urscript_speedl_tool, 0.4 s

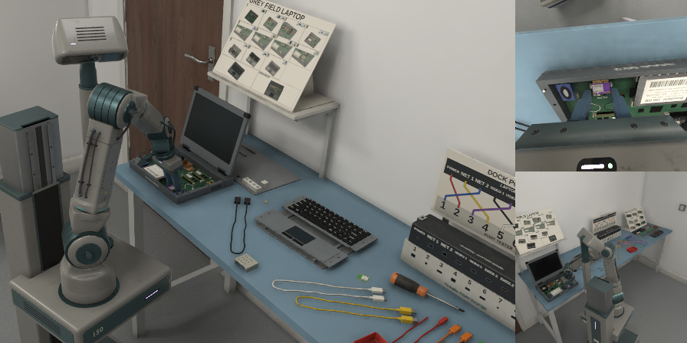R -198 986 1665, 20 96 18, -65 -1 76, 33. Base. Camera 1013, 4 48 87, 100 -8 0

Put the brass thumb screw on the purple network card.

speedl(in_tool([-0.015, 0.000, -0.049, -0.01, 0.00, -0.02]), a=5)
rq_move(178)
set_base([0.000, 0.000, 0.000])
